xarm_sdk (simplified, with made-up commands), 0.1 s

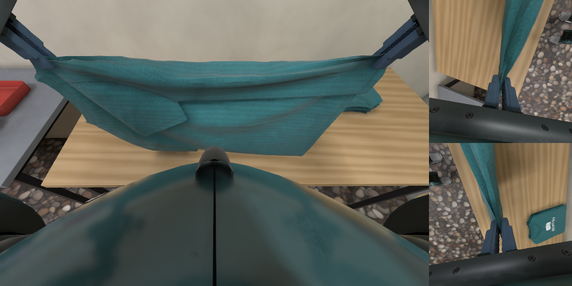R 391 -307 1248, 27 -1 -96, 96 1 27, 6. L 390 311 1248, 28 -1 -96, -96 0 -28, 7. Base. Head 0 57. Camera 99 0 1417, 54 0 -84, 0 -100 0
right.set_servo_cartesian([391.0, -307.4, 1248.1, 164.3, 0.6, 90.2])
right.set_gripper_position(49)
left.set_servo_cartesian([390.2, 311.3, 1248.2, -164.0, -0.3, -90.2])
left.set_gripper_position(55)
base.move(0.0, 0.0, 0.0)
head.move(0.0, 57.3)

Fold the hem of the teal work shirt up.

right.set_servo_cartesian([374.3, -307.3, 1271.0, 162.0, 0.5, 90.2])
right.set_gripper_position(59)
left.set_servo_cartesian([373.5, 311.2, 1271.0, -161.9, -0.2, -90.2])
left.set_gripper_position(62)
head.move(0.1, 57.2)
